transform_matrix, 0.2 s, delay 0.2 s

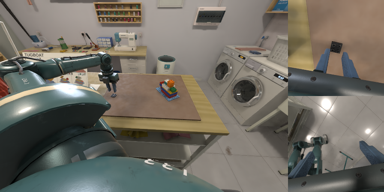R 301 -413 229, 0 0 -100, 0 -100 0, 110. L 303 577 63, -1 0 -100, 52 -85 0, 30. Base. Head 45 41. Camera 89 59 460, 53 53 -66, 71 -71 0
right matrix: 1.000 0.000 0.000 0.301 0.000 -1.000 0.000 -0.413 0.000 0.000 -1.000 0.229; gripper: 0.110
left matrix: 0.854 0.520 -0.010 0.303 0.519 -0.854 -0.005 0.577 -0.011 -0.001 -1.000 0.063; gripper: 0.030
base: 0.000 0.000 0.000
head: 0.784 0.719

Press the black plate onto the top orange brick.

left matrix: 0.859 0.512 -0.010 0.303 0.512 -0.859 -0.005 0.577 -0.011 -0.001 -1.000 0.039
